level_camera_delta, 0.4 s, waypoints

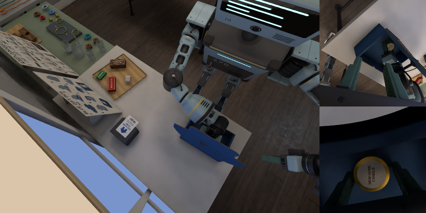R 238 889 157, -15 97 -21, -84 -1 54, 69. L 439 653 53, -37 90 23, -93 -37 -7, 40. Base. Camera 915, -1 92 40, 100 1 0

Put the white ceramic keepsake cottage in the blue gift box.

R504417517501500499500 L500500500500500500500 B500500500
